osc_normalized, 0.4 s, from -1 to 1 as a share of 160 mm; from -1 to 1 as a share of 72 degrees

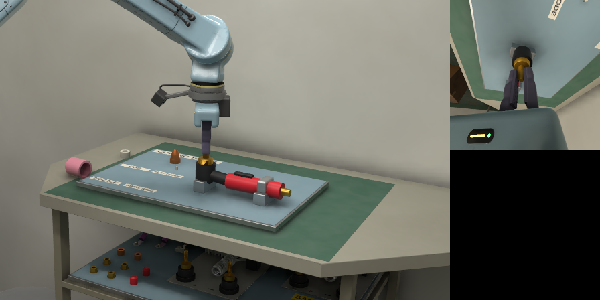R 474 -401 99, 1 -1 -100, 88 47 0, 10. Camera -591 -971 443, 86 43 -28, 46 -89 4

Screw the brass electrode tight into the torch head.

[0.001, -0.026, -0.001, 0.006, -0.005, -0.691, 1.00]
